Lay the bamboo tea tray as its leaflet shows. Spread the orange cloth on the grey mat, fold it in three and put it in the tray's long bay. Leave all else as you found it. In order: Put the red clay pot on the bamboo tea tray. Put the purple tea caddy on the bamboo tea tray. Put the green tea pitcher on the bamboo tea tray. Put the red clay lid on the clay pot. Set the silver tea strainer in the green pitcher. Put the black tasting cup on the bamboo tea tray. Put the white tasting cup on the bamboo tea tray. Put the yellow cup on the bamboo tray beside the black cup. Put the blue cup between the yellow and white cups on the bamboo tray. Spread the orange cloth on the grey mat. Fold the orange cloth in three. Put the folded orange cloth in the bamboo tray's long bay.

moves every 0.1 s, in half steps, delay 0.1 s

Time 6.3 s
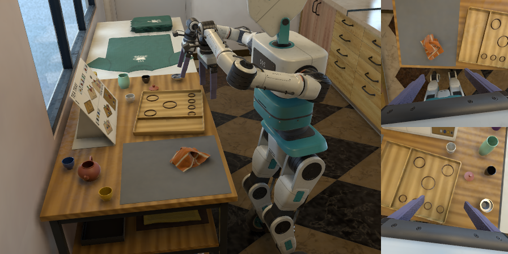C532 R481721752472596496487500599128e569681770 L513688628500600500472500596128e539639560

hold
hold
B500500504
B501500513
B501500523
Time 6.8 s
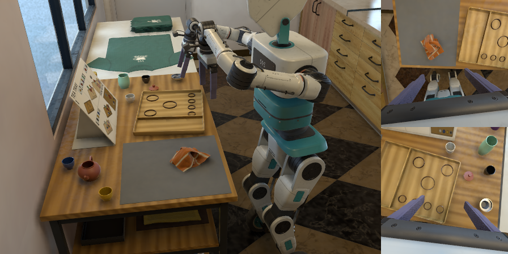C532 R480721752471596496487500599128e569681770 L513688628500600500471500596128e539639559

R497500497 L499500497 B502500533
B502500542
B503500551
B503500558
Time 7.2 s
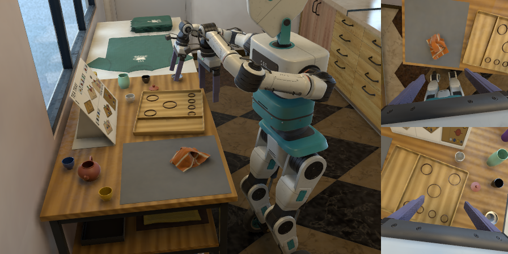C532 R469721739472596494477500597128e556681765 L514688618500600500462500593128e547639553

L501500498 B504500564
R498500499 B504500569
B504501574
B504501577
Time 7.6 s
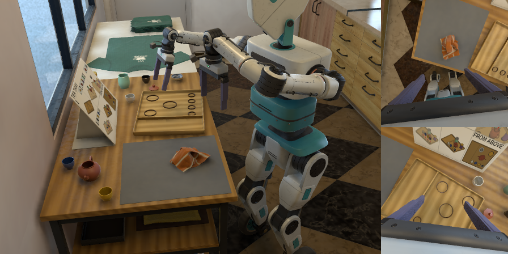C532 R451721710474596489459500591128e531681753 L519688601500600500445500584128e563639543

R501498498 B504500579
B505500579
L500500500 B505500578
B504500576
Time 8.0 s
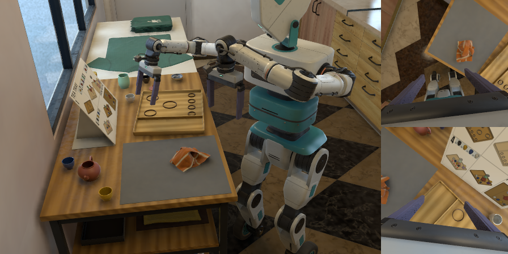C532 R437721670477596483438500579128e504681731 L529688580500600500427500568128e586639535

B504500573
B504501568
B503501562
B503500556
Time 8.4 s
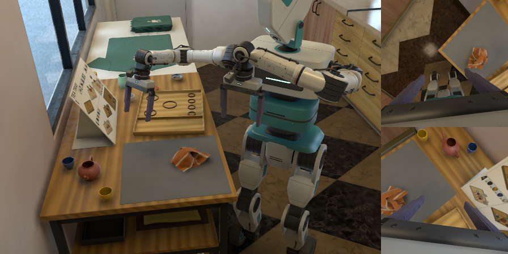C532 R433721631482596478422500563128e485681705 L543688564500600500413500550128e609639532

R501500503 L499500502 B503500549
B502500540
R499500502 B501500530
B501500521
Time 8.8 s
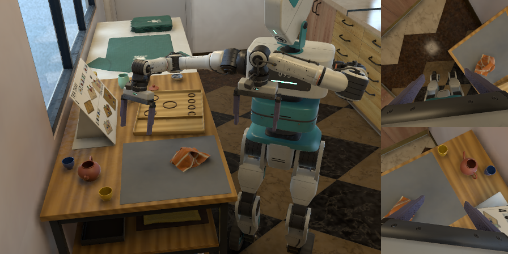C532 R435722604485596476414500550128e475681686 L554688554500600500407500536128e624639534

R498500504 B501500511
L497500501
R499500502
hold
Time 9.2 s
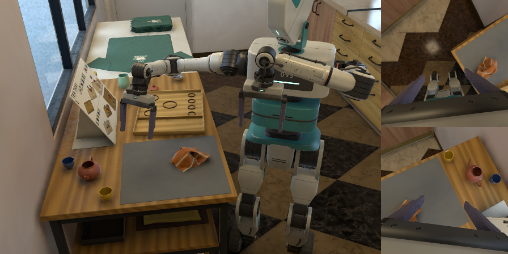C532 R436721598486596475412500547128e473681680 L557689552500600500405500532128e628639534

hold
hold
R493502497500500500490
R483506495497500501500
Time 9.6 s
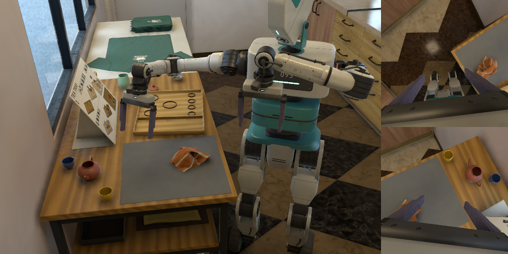C532 R436721598486596475412500547128e473681681 L557688553500600500405500532128e628639535

R468510489
R453514483497500503500
R437518474494500504500
R423522471491500505500
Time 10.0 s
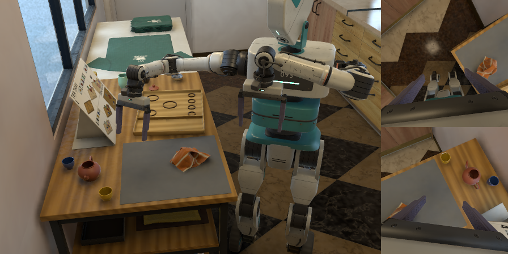C532 R430723596486595473412500547118e472679679 L557688553500600500405500532128e628639535

R410526465491500505500
R403530462489500506500
R401530462489500506500
R405530463489500506500
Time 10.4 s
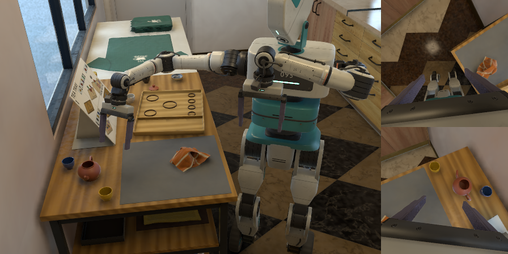C532 R411729588483593467411501547118e467671671 L557688553500600500405500532128e628639535

R412528466491502507500
R420528474493502508500
R436524478493502506500
R453520483494500504500e493494432
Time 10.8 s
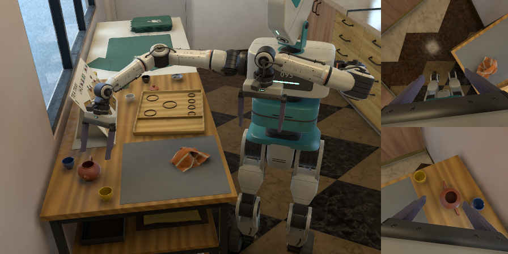C532 R392736581480590461412500547118e462657653 L557688553500600500405500532128e628639535

R470514488497500503500e496500451
R483510493e501498470
hold
R498502499
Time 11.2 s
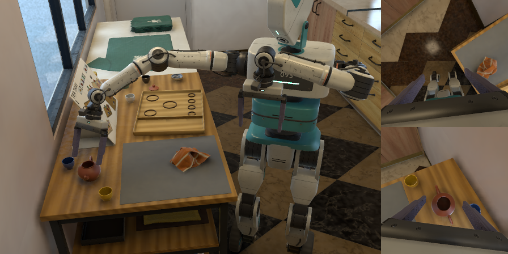C532 R385739578478588459412500547118e462657642 L557688553500600500405500532128e628639535

hold
hold
R503512499
R503522499500498500500e502494479
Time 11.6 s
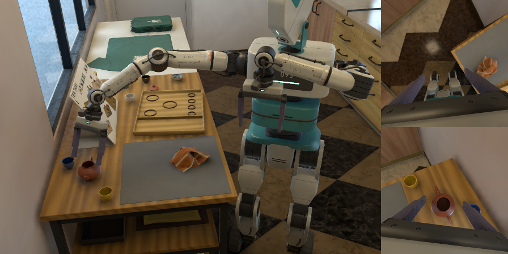C532 R385739578478588459412500547118e462656641 L557688553500600500405500532128e628639535

R505528498e502482458
R500520500499498502500e503480451
R497512501e504488463
Re502496484
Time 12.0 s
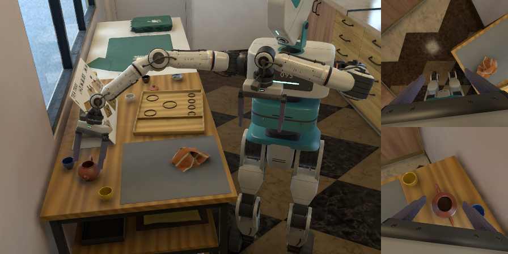C532 R385744577478588458411500546118e462654634 L557688553500600500405500532128e628639535

R499502502
hold
hold
hold
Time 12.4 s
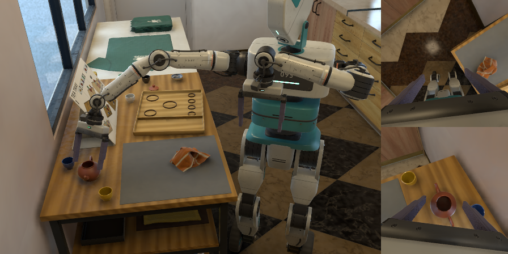C532 R385745578478588458411500546118e463653632 L557688553500600500405500532128e628639535

R500504500 L500504500
R500514500e502514496 L500514500e500516500
R500530500e502530496 L500530500e500532500
R501542498e501540498 L500540500e500542500
R501542498e500542500 L500542500e500542500
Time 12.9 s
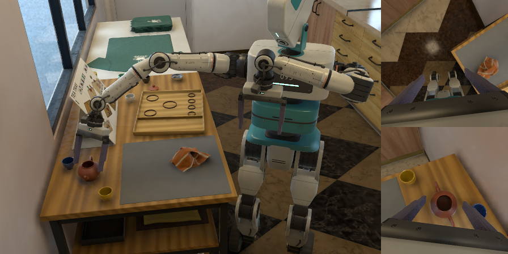C532 R385748578478588458411500546118e463657632 L557692553500600500405500532128e628643534

R500534500e500536500 L500536500e500536500
R500520500e499522502 L500520500e500520500
R500506500e500506500
hold
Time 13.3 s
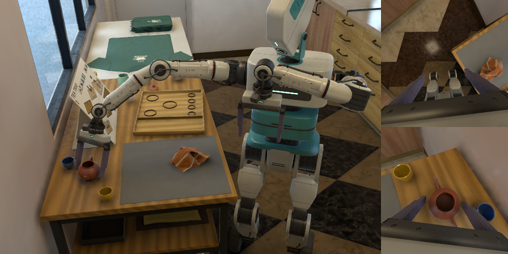C532 R385756578478588458411500546118e463664632 L557699553500600500405500532128e628650534

hold
hold
R500500500500500500469
hold
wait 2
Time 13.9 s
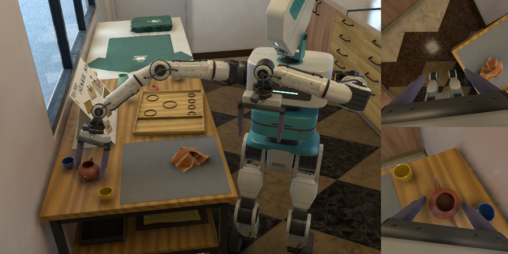C532 R385756578478588458411500546118e463664632 L557699553500600500405500532128e628650534

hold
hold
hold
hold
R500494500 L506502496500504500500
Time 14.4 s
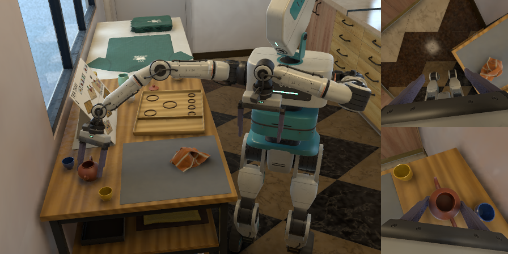C532 R385756578478588458411500546094e463664632 L557699553500600500405500532128e628650534

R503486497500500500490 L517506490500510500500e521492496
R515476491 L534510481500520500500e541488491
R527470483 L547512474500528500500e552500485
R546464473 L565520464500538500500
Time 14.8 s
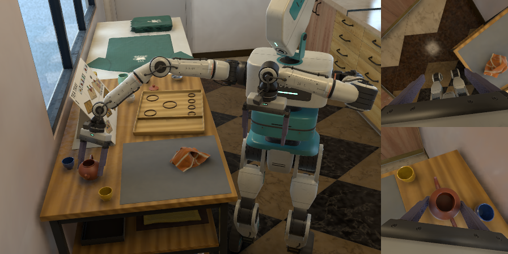C532 R387752577478588458411500546095e463661632 L562701550500600500410500543128e632649533

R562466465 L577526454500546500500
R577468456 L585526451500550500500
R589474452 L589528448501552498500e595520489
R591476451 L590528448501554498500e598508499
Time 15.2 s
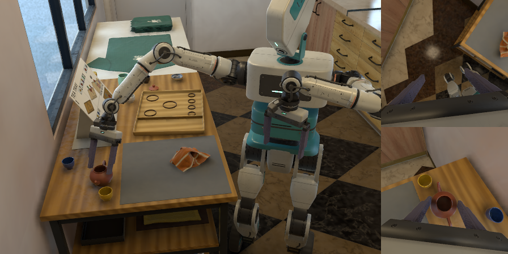C532 R402745568477588458411499546084e467646633 L579707540499600500430499571128e649655529

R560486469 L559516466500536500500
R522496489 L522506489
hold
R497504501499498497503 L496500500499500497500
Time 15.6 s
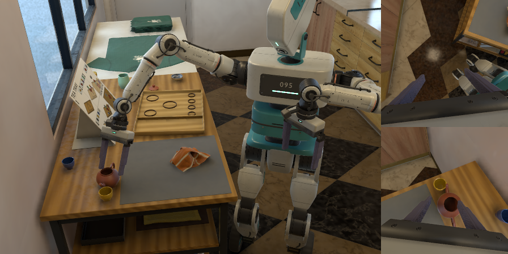C532 R412742563477588458411499546084e472636629 L590710535499600501446499584128e664657529

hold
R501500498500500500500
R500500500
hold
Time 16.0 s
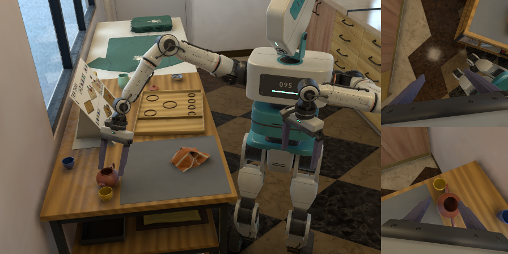C532 R412743563478588458411500546087e472637630 L589710534500600500446500584128e663657529

hold
R497500501500500500531
R495500502500498500500
R492498503500496500500
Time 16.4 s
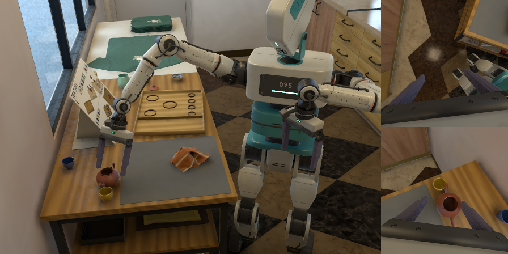C532 R412743563478588458411500546118e472637630 L589710534500600500446500584128e663657529

R487496505500494500500
R485496505500494500500
R485500505500494500500
R487508505500494500500
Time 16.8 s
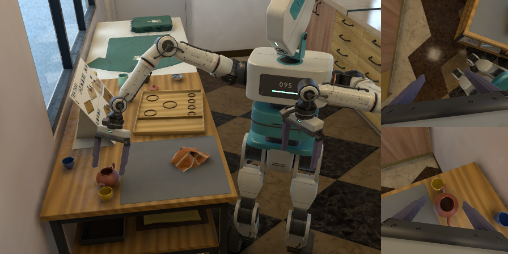C532 R409742564480588457409500542118e471639632 L589710534500600500446500584128e663657529

R490518504500496500500
R495532502
R497544501
R499546502
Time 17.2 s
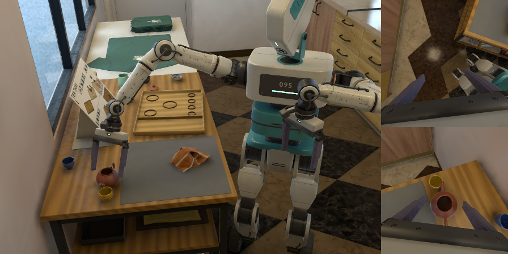C532 R407747565481588457408500539118e468643632 L589710534500600500446500584128e663657529

R499542502500500500468
R500528500
R500516500
hold
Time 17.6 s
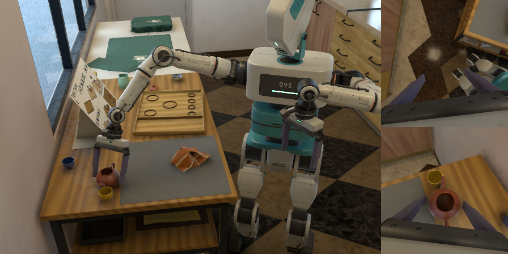C532 R407755565482588457408500539118e466649631 L589710534500600500446500584128e663657529

R500502500
hold
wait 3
R500494500
R501484498
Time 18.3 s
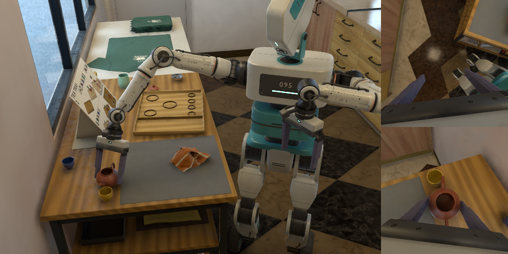C532 R407755565482588457408500539095e466650631 L589710534500600500446500584128e663657529

R507464494
R515448491500498500500
R522430488
R530418484500498500500
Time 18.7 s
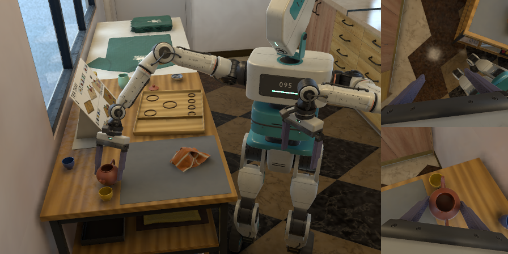C532 R409749564482588457408500539095e468645632 L589710534500600500446500584128e663657529

R539410479500496500500
R547412474500494500500
R557426467500494500500
R566444465501494498500
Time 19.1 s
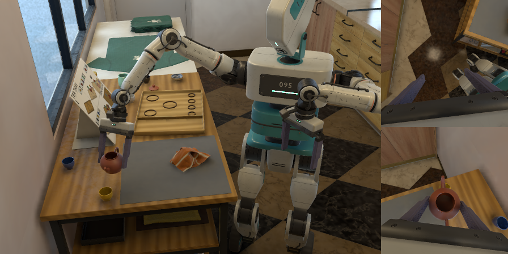C532 R417730560483588456407500536095e475630633 L589710534500600500446500584128e663657529

R578462458501494498500e529466499
R584478452500492500500e520478504
R590490448500492500500e516482498
R596496446498490499500e515486489
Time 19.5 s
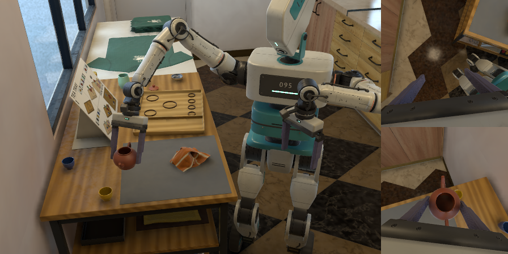C532 R434721551485588456405499532095e483622632 L589710534500600500446500584128e663657529

R597498447498490499500e515488485
R597500449500490500500e513492479
R596500446501492498500e513492473
R597500447499492497500e508500475
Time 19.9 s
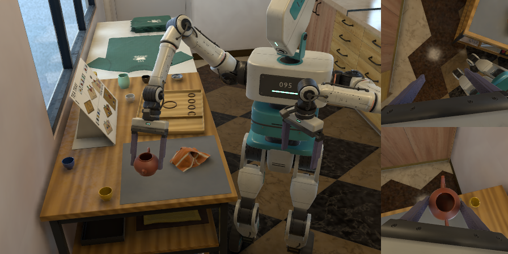C532 R455721540487588455403499525095e487619628 L589710534500600500446500584128e663657529

R597498447498490499500e499508480
R595498448498490499500e494514478
R592498449499492497500e490520472
R591500451501492498500e489524469
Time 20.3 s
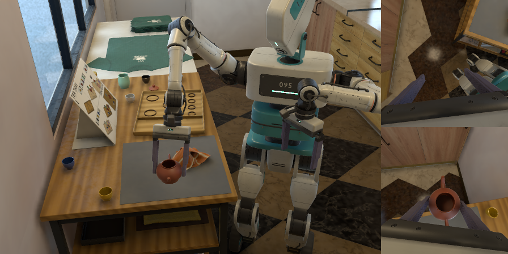C532 R476721529491588454402499519095e488619622 L589710534500600500446500584128e663657529

R578500458500494500500e488524471
R561498467498494499500e490522477
R541498478e492518484
R525498486e493512491
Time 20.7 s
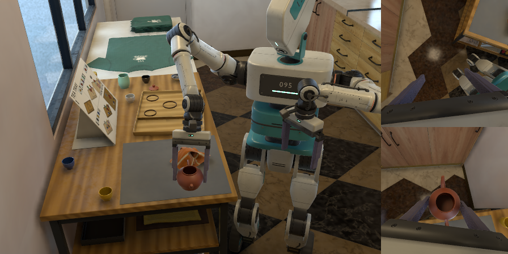C532 R494721520493588454401499514095e487624615 L589710534500600500446500584128e663657529

R511498494
hold
R500500500500498500500
R500500500
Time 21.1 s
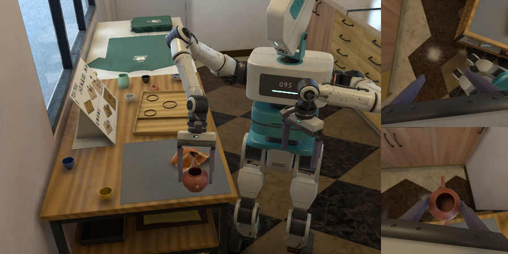C532 R497721518494588454401500513095e486625613 L589710534500600500446500584128e663657529

hold
hold
B495500504
B487500511
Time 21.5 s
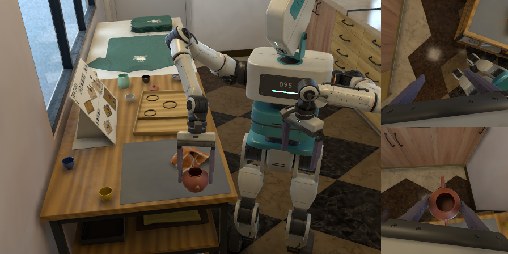C532 R497721518494588454401500512095e486626613 L589710534500600500446500584128e663657529

B478500520
R504496502 L503498503 B470499528
B462499535
B454498541
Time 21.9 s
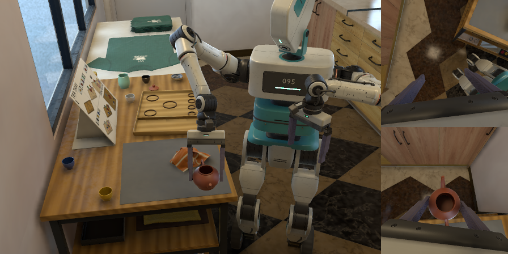C532 R509721521497588453400500505095e490626615 L600710544500600501441500580128e671657541

B447498547
R501496503 B442497552
L502500501 B438497556
R502498501 L502500501 B435496559
